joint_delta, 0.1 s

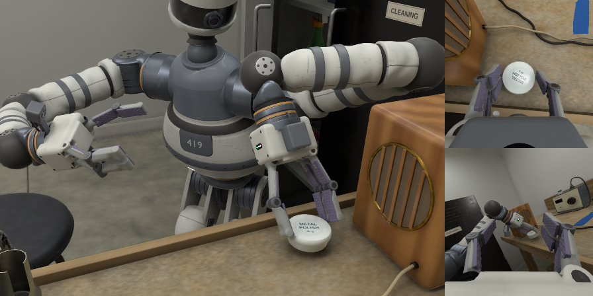R joints 98 25 104 82 4 -45 112, 436 101 1097, -18 95 27, 87 28 -41, 87. L joints -10 120 -131 127 85 100 -73, 378 372 995, 36 51 -78, 82 -58 0, 66. Torso joints 406. Camera 903 508 1378, -79 -42 -45, -47 88 0

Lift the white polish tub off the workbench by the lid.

R478471511467514492484500 L522504544430566490445491
